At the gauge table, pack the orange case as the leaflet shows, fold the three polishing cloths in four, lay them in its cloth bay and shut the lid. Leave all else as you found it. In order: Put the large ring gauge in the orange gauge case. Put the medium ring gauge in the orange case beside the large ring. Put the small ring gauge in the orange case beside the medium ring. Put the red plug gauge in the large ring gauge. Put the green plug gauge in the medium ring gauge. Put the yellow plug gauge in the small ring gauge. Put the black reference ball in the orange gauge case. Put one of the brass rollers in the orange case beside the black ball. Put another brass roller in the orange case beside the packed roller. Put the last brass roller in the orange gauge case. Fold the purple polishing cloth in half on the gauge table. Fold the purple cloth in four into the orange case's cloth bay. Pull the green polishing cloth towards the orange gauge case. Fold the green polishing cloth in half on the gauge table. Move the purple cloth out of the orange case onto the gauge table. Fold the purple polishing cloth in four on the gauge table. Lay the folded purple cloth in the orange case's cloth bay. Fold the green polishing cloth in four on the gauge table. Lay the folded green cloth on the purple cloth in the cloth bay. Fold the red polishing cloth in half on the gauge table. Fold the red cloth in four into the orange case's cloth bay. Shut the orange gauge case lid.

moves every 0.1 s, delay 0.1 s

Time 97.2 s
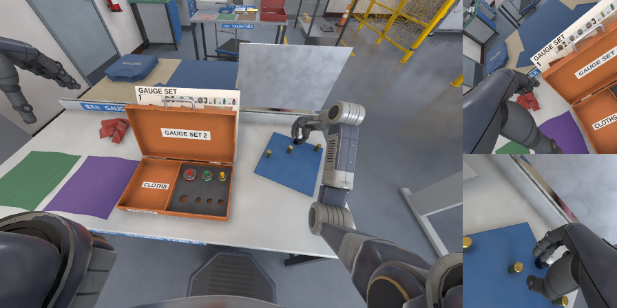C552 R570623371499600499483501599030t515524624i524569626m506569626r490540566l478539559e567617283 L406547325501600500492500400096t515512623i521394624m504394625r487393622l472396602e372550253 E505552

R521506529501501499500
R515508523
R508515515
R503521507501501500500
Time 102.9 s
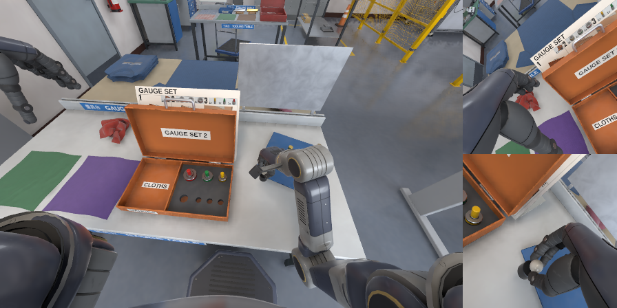C552 R525619324500600500475500597013t515531624i524560626m506559625r490543555l478542551e554630259 L406547325501600500492500400096t515512623i521394624m504394625r487393622l472396602e372550253 E505552

R466501480
R466501483499498501500
R465500486499498501500
R465501489500498500500
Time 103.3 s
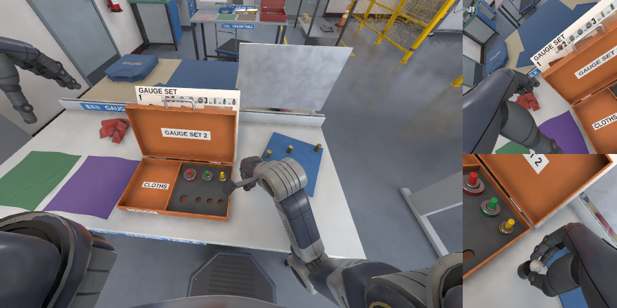C552 R510620316500600500473500596013t515531624i524560626m506559625r490543555l478542551e551630258 L406547325501600500492500400096t515512623i521394624m504394625r487393622l472396602e373550253 E505552

R463501490500498500500i498490497m500496499
R461501491500498501500
R460502492500498501500
R459502494500498500500
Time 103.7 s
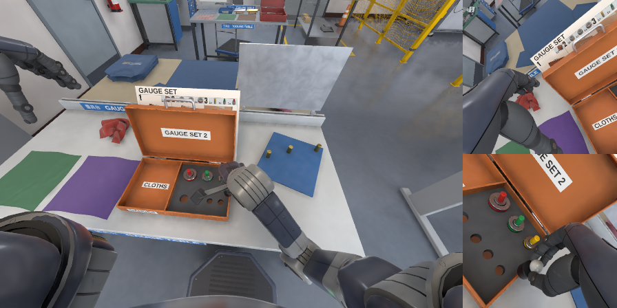C552 R493621311500600500470500595013t515531624i524560626m506559626r490543555l478542551e546628264 L406547325501600500492500400096t515512623i521394624m504394625r487393622l472396602e373550253 E505552

R458502495
R459503497500499501500
R460504499
R459505501
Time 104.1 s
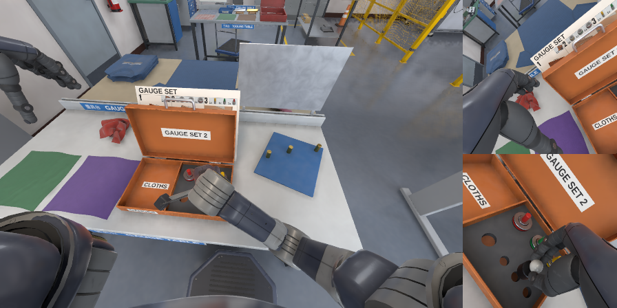C552 R472623310500600499468501595013t515531624i524560626m506559626r490543555l478542551e535623272 L406547325501600500492500400096t515512623i521394624m504394625r487393622l472396602e373550253 E505552

R459507502
R466509503
R476511503
R488512502
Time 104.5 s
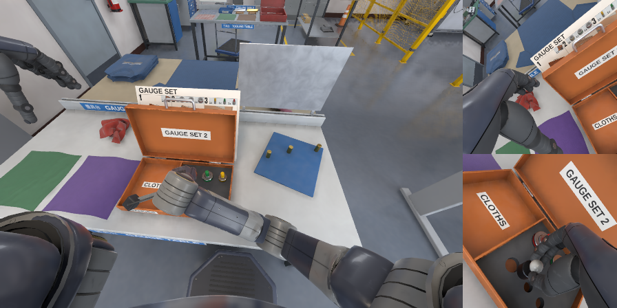C552 R457626311500600499468501595013t515531624i524560626m506559626r490543555l478542551e529620275 L406547325501600500492500400096t515512623i521394624m504394625r487393622l472396602e373550253 E505552

R496512500
R500507499
R501502499501499500500
hold
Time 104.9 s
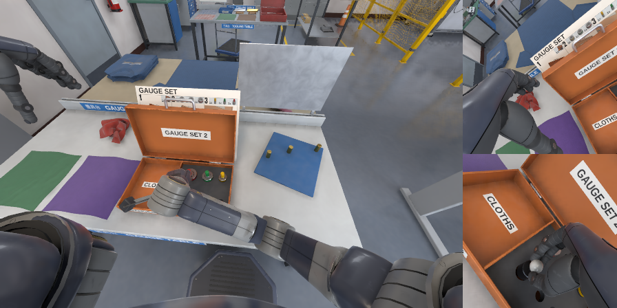C552 R453631311500600499468500595013t515531624i524560626m506559626r490543555l478542551e528620274 L406547325501600500492500400096t515512623i521394624m504394625r487393622l472396602e373550253 E505552

hold
hold
R503499500500500502500
hold
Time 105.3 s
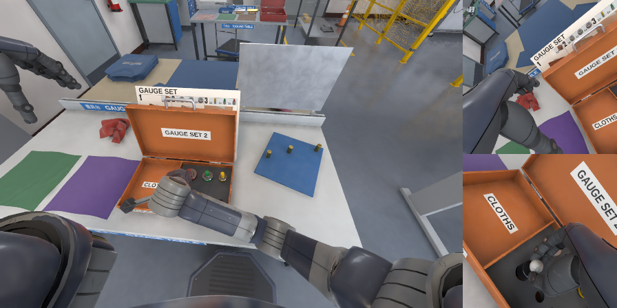C552 R453631312500600500467500594013t515531624i524560626m506559626r490543555l478542551e528620274 L406547325501600500492500400096t515512623i521394624m504394625r487393622l472396602e373550253 E505552

R502501499500500502500
R501502499500500501500
R501502499
R501502499
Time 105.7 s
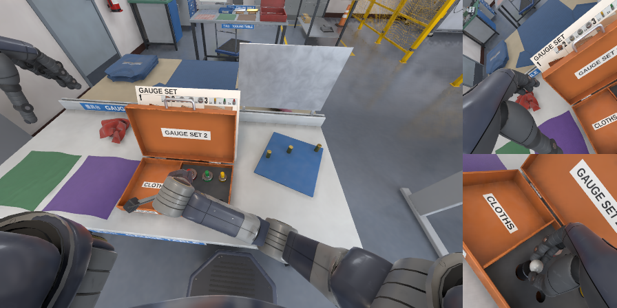C552 R453632312498600500467499594013t515531624i524560626m506559626r490543555l478542551e530621273 L406547325501600500492500400096t515512623i521394624m504394625r487393622l472396602e373550253 E505552

R501502499
R501502499
R501502499
R501502499
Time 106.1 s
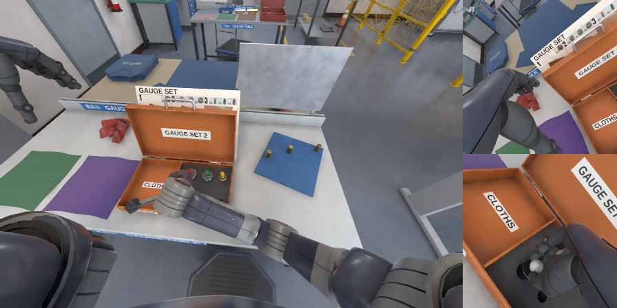C552 R453634312498600500467499594013t515531624i524560626m506559626r490543555l478542551e530621272 L406547325501600500492500400096t515512623i521394624m504394625r487393622l472396602e373550253 E505552

R501502499
R501502499
R501502499
R501502499
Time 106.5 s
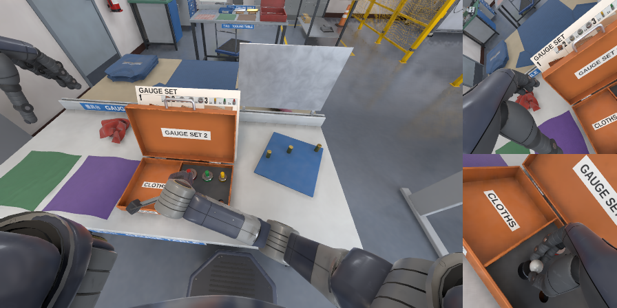C552 R453635312498600500467499594013t515531624i524560626m506559626r490543555l478542551e531622272 L406547325501600500492500400096t515512623i521394624m504394625r487393622l472396602e373550253 E505552

R501502499
R501501499
R501500499
Rt502513497i498489496
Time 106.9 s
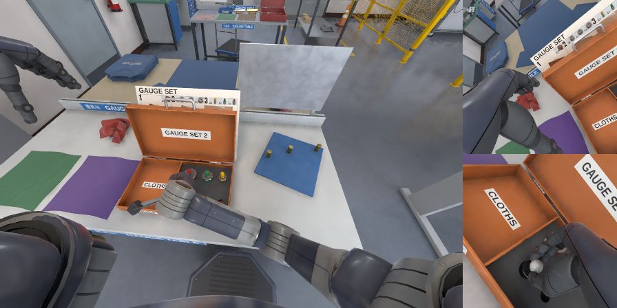C552 R454636312498600500467499594013t515531624i524560626m506559626r490543555l478542551e531622271 L406547325501600500492500400096t515512623i521394624m504394625r487393622l472396602e373550253 E505552

hold
hold
R500499499t501507498i499495498m500498499
Rt501500500i500501500m500501500
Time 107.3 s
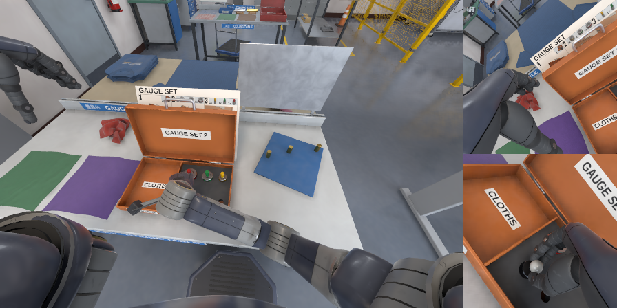C552 R453636312498600500467499594013t514530625i524559626m506559626r490543555l478542551e531622271 L406547325501600500492500400096t515512623i521394624m504394625r487393622l472396602e373550253 E505552

R501499499t501499500i500502500m500502500
Rt501498500i500503500m500503500
Rt500497500i499504500m500504500
Rt500493500i500510500m500510500r500499502l500499501
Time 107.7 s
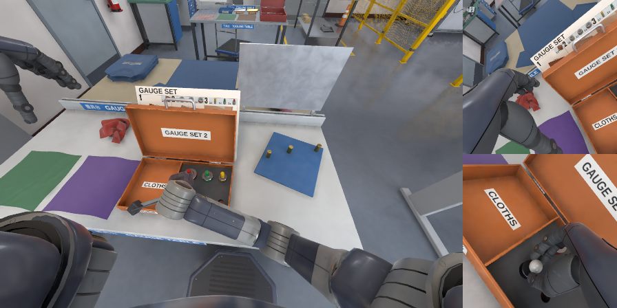C552 R453636312498600500467499594018t515529625i524562626m506561626r490543555l478542551e531622271 L406547325501600500492500400096t515512623i521394624m504394625r487393622l472396602e373550253 E505552

Rt500495500m500508500r500498506l501498505
Rt500498499i500505499r500498504l500499504
Rr500499507l501498504
Rt500501500r500499505l500499504
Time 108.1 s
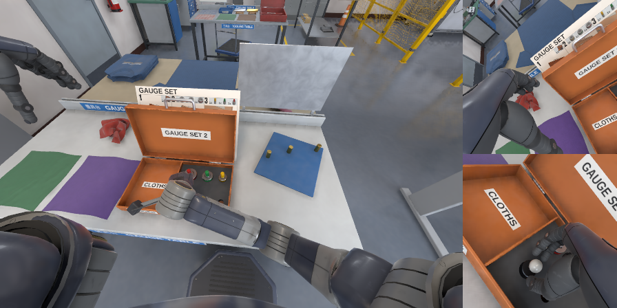C552 R453636312498600500467499594031t515524624i524570626m506570626r490541560l478540554e531622271 L406547325501600500492500400096t515512623i521394624m504394625r487393622l472396602e373550253 E505552

Ri500499500r500499505l501499504
Rr500500502
Rr500500501
Rr500500501l500500501
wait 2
R501488499
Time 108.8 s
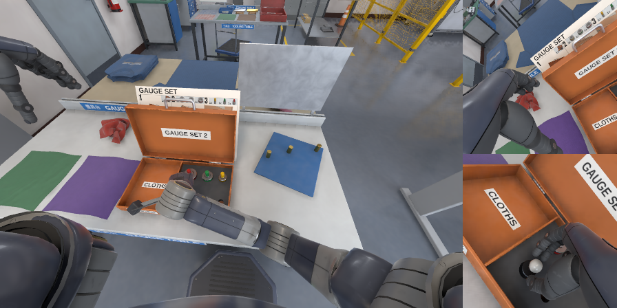C552 R453636312498600500467499594030t515524625i524569625m506570626r490540566l479539559e531622271 L406547325501600500492500400096t515512623i521394624m504394625r487393622l472396602e373550253 E505552

R502477499
R505477499m500499499
R511483499500501500500
R523489501500502499500e509502503
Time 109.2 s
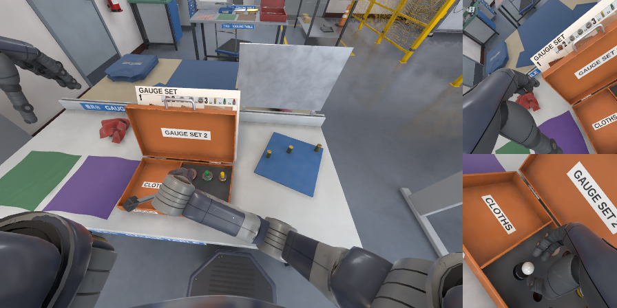C552 R454629312497600500467499594030t515524625i524569625m506570626r490540566l479539559e529621273 L406547325501600500492500400096t515512623i521394624m504394625r487393622l472396602e373550253 E505552

R536494503500502499500
R545496504500502499500
R550497506500502499500
R548498508500503499500
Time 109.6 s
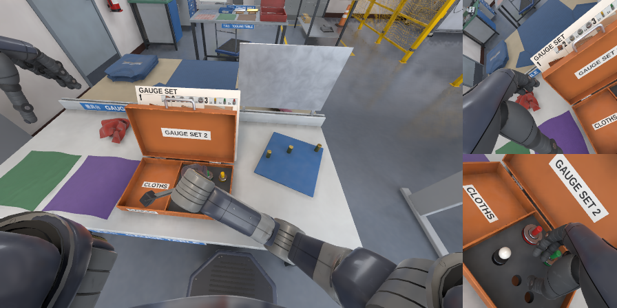C552 R469625313498600500470499595030t515524625i524569625m506569625r490540566l479539559e536623272 L406547325501600500492500400096t515512623i521394624m504394625r487393622l472396602e373550253 E505552

R545499509500503499500
R541499511500502499500
R539499512500502499500
R538500514500502499500
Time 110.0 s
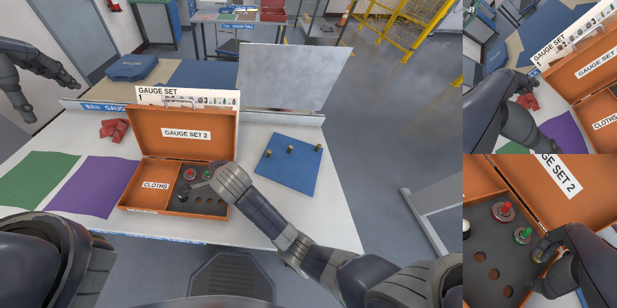C552 R488625318499600500474500596030t515524625i524569625m506569625r490540566l479539559e545628265 L406547325501600500492500400096t515512623i521394624m504394625r487393622l472396602e373550253 E505552

R538500516500502500500
R538500519500502500500
R537500520500502500500
R536500521500502500500
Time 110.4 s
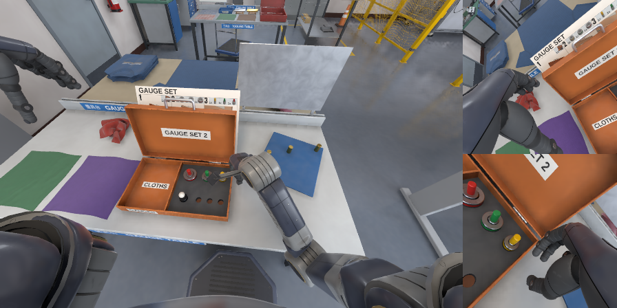C552 R507625327500600500477500597030t515524625i524569625m506569625r490540566l479539559e551629261 L406547325501600500492500400096t515512623i521394624m504394625r487393622l472396602e373550253 E505552

R535500523500502500500
R533500524500502500500
R531500525501502499500
R529501527501502499500
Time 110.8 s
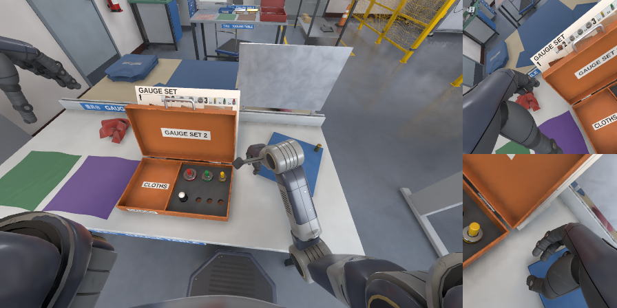C552 R520625336499600499479501598030t515524625i524569625m506569625r490540566l479539559e553629263 L406547325501600500492500400096t515512623i521394624m504394625r487393622l472396602e373550253 E505552

R527502529500502500500
R527503533500502500500
R526505536501503500500
R522508534
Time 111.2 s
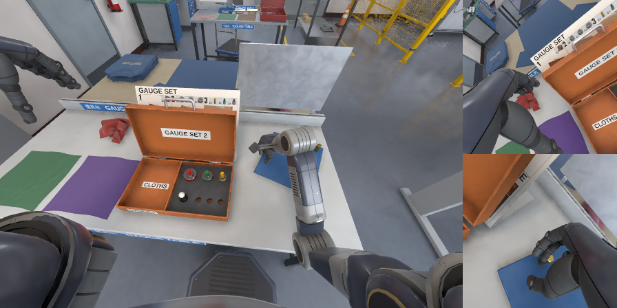C552 R532627350500600499482501598030t515524625i524569625m506569625r490540566l479539559e555626270 L406547325501600500492500400096t515512623i521394624m504394625r487393622l472396602e373550253 E505552

R517511528501501500500
R511516518501501500500
R505520508
R501520502
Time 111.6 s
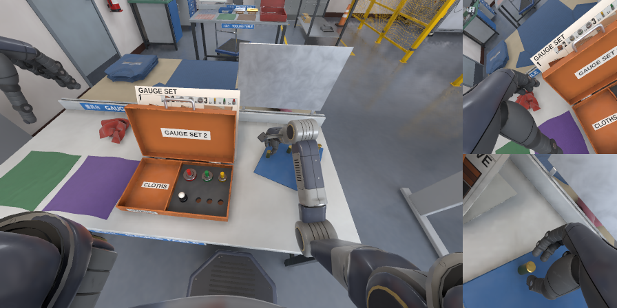C552 R540632362500600500484500599030t515524625i524569625m506569625r490540566l479539559e557624274 L406547325501600500492500400096t515512623i521394624m504394625r487393622l472396602e372550253 E505552

R500517500
R500509499
R501503499
hold
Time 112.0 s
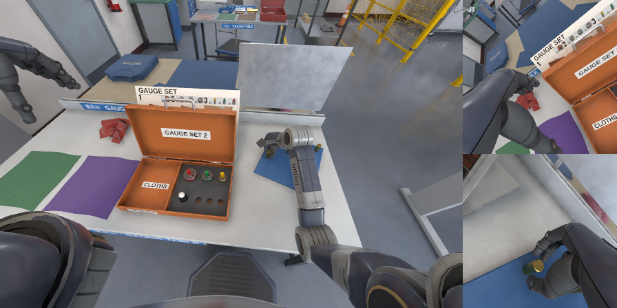C552 R540639363500600500485500599030t515524625i524569625m506569625r490540566l479539559e557625271 L406547325501600500492500400096t515512623i521394624m504394625r487393622l472396602e372550253 E505552

hold
Rt500505500i500496500m500497500
Ri500495500m500496500
R500499499t500505500i500495500
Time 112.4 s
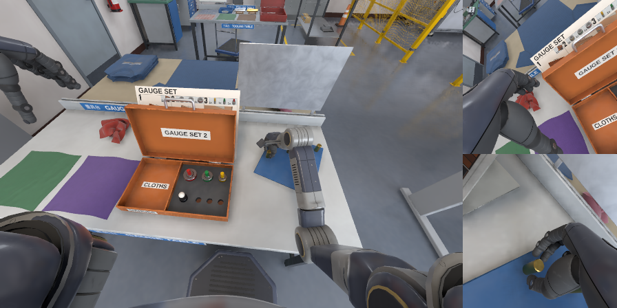C552 R540639363500600500485500599026t515526625i524568625m506568625r490540566l479539559e557625271 L406547325501600500492500400096t515512623i521394624m504394625r487393622l472396602e372550253 E505552

Rt500505500i500495500m500496500
Rt500504500i500495500m500496500
Rt500505500i500495500m500496500
Rt500503500i500495500m500496500
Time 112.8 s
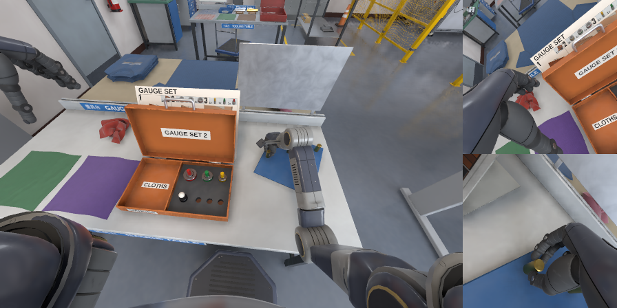C552 R540639363500600500485500599016t515531625i524562626m506563625r490540566l479539559e557625271 L406547325501600500492500400096t515512623i521394624m504394625r487393622l472396602e372550253 E505552

Rt500500499i499500500m500496501
Rt501505498i499497499m500499499
Rt501511497i499496498m500498498r500500498l500501498
Rt501514496i499494498m500497497r500500497l501500497
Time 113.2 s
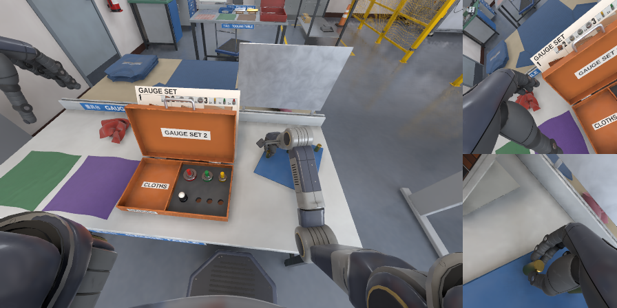C552 R540639363500600500485500599014t515531624i524560626m506561625r490540566l479539559e557625271 L406547325501600500492500400096t515512623i521394624m504394625r487393622l472396602e372550253 E505552

Rt501510497i499495498l501501497
Rr500500497l501501497
Rr500500497
Rt501510498m500496499l500500498
Rr500500497l500500498
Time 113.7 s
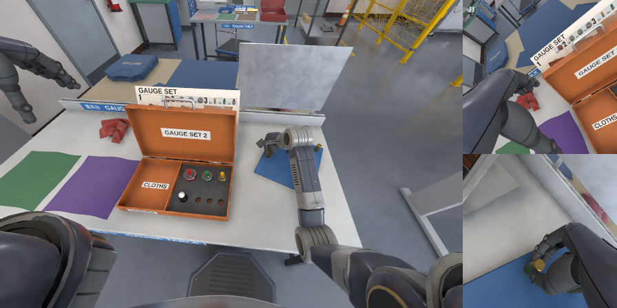C552 R540639363500600500485500599013t515533624i524560625m506561625r490540562l479540555e557625271 L406547325501600500492500400096t515512623i521394624m504394625r487393622l472396602e372550253 E505552

Ri499494499l500500498
Rt501511497r500500497l500501498
Ri499494498m500495498r500501497l500501498
hold
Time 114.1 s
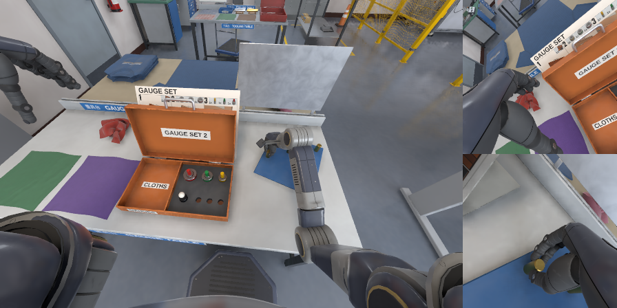C552 R540639363500600500485500599013t515533625i524560626m506562625r490540558l479541553e557625271 L406547325501600500492500400096t515512623i521394624m504394625r487393622l472396602e372550253 E505552

Ri499493498l500501499
Rr499501499
Rt502512496
Rr499501499
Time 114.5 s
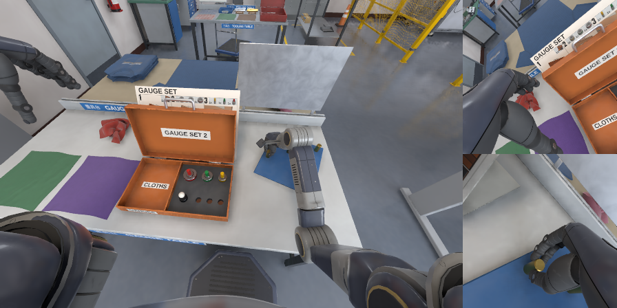C552 R540639363500600500485500599012t514533625i524560626m506561625r490541557l478542551e557625271 L406547325501600500492500400096t515512623i521394624m504394625r487393622l472396602e372550253 E505552

Rr500502499
hold
Rm500494497
R501498499
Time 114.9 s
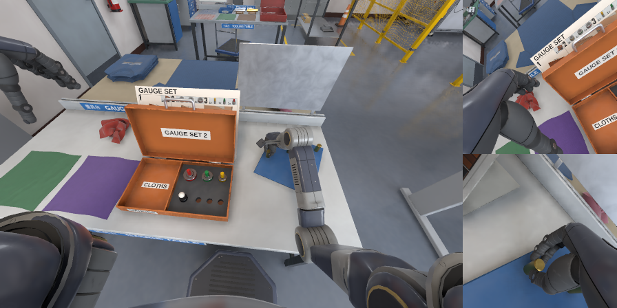C552 R540639363500600500485500599012t515534624i524560626m506562625r490543556l478542551e557625271 L406547325501600500492500400096t515512623i521394624m504394625r487393622l472396602e372550253 E505552

R501488498
R500478497
R499474495
R497475491
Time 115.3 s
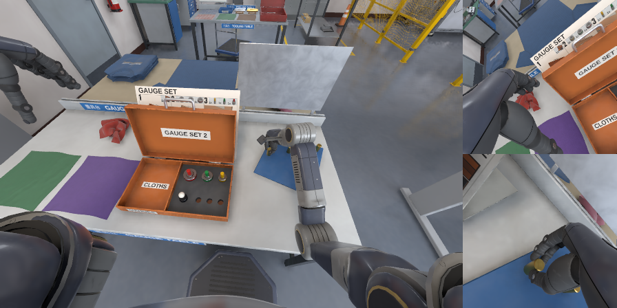C552 R540633363500600500485500599012t515533624i524560626m506561625r490543556l478542551e557625273 L406547325501600500492500400096t515512623i521394624m504394625r487393622l472396602e372550253 E505552

R492481480
R486487469499499500500
R480491462499498500500
R477494459500498500500
